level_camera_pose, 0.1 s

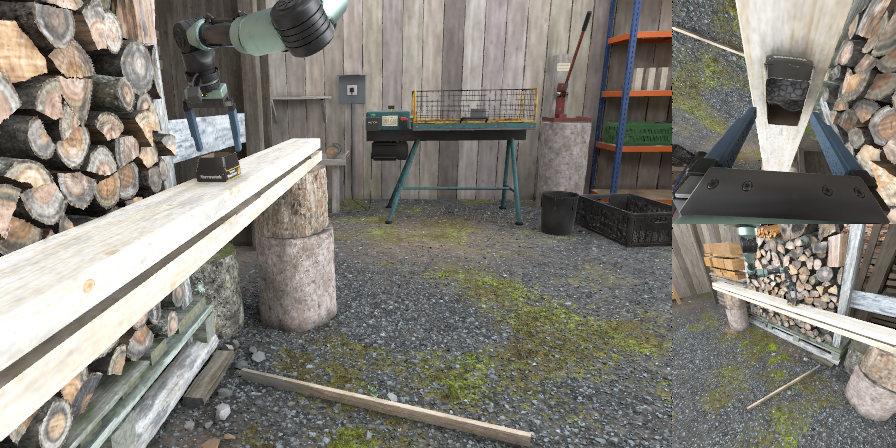R -269 96 1105, 4 92 38, -99 0 11, 80. Camera 919, 0 25 97, 100 2 0
R433524526504592538401500511080

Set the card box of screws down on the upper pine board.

R433524526506586551401500511080
